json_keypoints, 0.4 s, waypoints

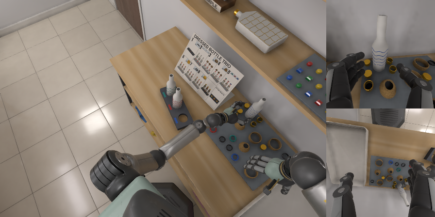R 458 -160 385, 0 0 -100, 0 100 0, 126, tips 0 -75 145, 23 74 147, 0 74 147, -23 74 147. L 776 52 135, 86 -37 -34, -40 -92 -1, 75, tips 0 47 145, 23 -46 147, 0 -46 147, -23 -46 147. Base. Camera 142 42 1155, 29 32 -90, 70 -71 -3
{"right": {"points": [458.2, -160.4, 505.2, 457.9, -233.5, 385.2, 458.0, -87.4, 385.3], "thumb": [0.0, -75.3, 145.1], "index": [23.0, 73.6, 146.7], "middle": [0.0, 73.6, 146.7], "ring": [-23.0, 73.6, 146.7]}, "left": {"points": [672.7, 96.6, 175.0, 757.2, 8.0, 134.0, 795.4, 95.1, 135.1], "thumb": [0.0, 47.1, 144.6], "index": [23.0, -45.5, 146.5], "middle": [0.0, -45.7, 146.7], "ring": [-23.0, -45.5, 146.6]}, "base": [0.0, 0.0, 0.000]}

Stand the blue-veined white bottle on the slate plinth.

{"right": {"points": [458.6, -160.4, 505.1, 458.3, -233.6, 385.2, 458.3, -87.5, 385.0]}, "left": {"points": [736.8, 72.0, 155.5, 821.3, -16.6, 114.5, 859.6, 70.6, 115.5], "thumb": [0.0, 46.3, 144.6], "index": [23.0, -44.7, 146.5], "ring": [-23.0, -44.7, 146.6]}}
